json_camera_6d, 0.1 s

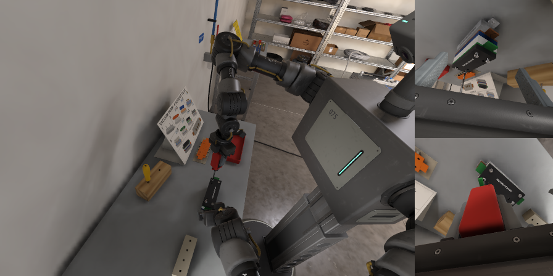R 47 92 803, -12 72 69, 58 61 -54, 42. L 26 292 742, -19 18 97, -98 3 -20, 110. Base. Camera 862, 11 -72 -68
{"right": {"position": [0.047, 0.092, 0.803], "rotation": [0.807, -0.337, 0.485, 0.579, 0.612, -0.538], "gripper": 0.042}, "left": {"position": [0.026, 0.292, 0.742], "rotation": [0.067, 0.984, -0.166, -0.979, 0.033, -0.201], "gripper": 0.110}, "base": [0.000, 0.000, 0.000]}

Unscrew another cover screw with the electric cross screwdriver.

{"right": {"position": [0.045, 0.098, 0.809], "rotation": [0.806, -0.336, 0.487, 0.581, 0.607, -0.543], "gripper": 0.032}, "left": {"position": [0.024, 0.293, 0.743], "rotation": [0.069, 0.984, -0.166, -0.979, 0.035, -0.200], "gripper": 0.110}, "base": [0.000, 0.000, 0.000]}
